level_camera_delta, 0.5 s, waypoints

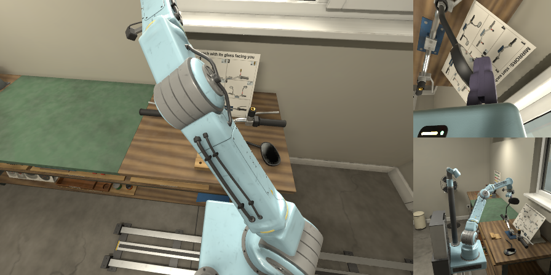R -146 290 581, -12 95 28, -60 -30 74, 0. Base. Camera 648, 0 81 58, 100 0 0

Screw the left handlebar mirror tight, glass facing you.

R530500417501501500501 B500500500
